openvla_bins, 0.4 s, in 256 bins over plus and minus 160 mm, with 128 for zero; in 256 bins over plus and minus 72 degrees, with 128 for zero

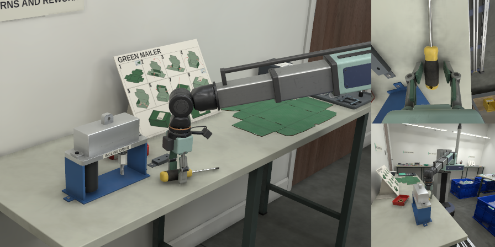R -24 152 1712, -5 93 37, 52 34 -79, 47. Camera 1581, 5 -93 -38

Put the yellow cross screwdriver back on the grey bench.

129 110 121 128 128 128 125
